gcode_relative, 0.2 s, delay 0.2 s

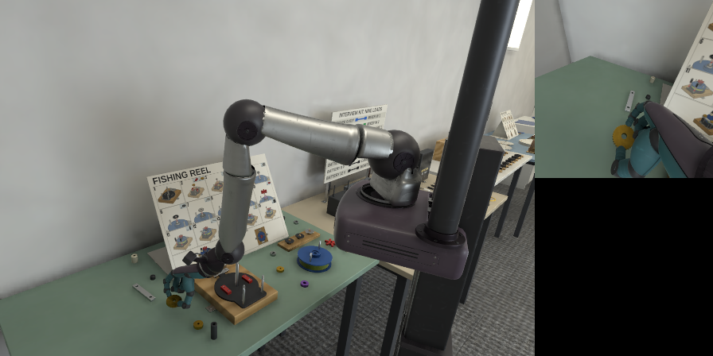R 547 212 44, 13 41 -90, 95 -31 0, 23, tips 16 21 107, 17 72 108, 7 45 64, -10 42 57, -22 41 52. Base. Camera 17 857 732, 36 -86 -35, -91 -41 6

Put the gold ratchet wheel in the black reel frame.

G91 G1 X-23.5 Y-32.2 Z23.6 A-0.2 B-0.1 C4.2 S7.8
M100 (thumb) 0.9 1.6 -1.0
M100 (index) 0.8 -2.6 -1.2
M100 (middle) 0.0 -0.1 -1.5
M100 (ring) 0.4 1.1 -0.8
